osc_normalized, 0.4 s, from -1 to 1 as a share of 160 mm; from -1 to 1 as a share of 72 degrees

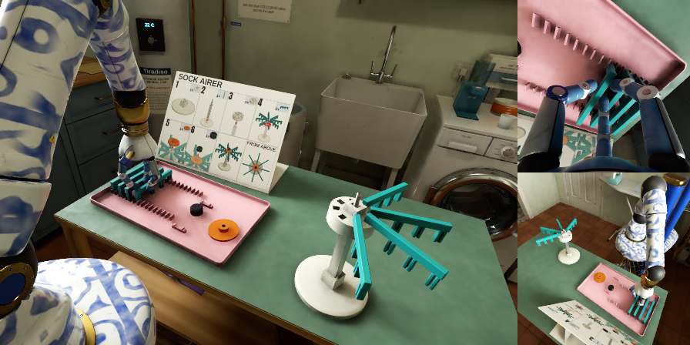R 371 352 50, -1 -1 -100, -33 94 0, 23, tips 0 -20 147, 17 9 146, -17 10 147. Camera 128 -316 514, 61 60 -53, 73 -68 8

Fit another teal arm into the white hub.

[0.002, 0.011, -0.026, -0.001, -0.005, 0.000, 0.86, 0.000, 0.027, -0.002, -0.032, -0.016, 0.001, 0.029, -0.017, 0.000]
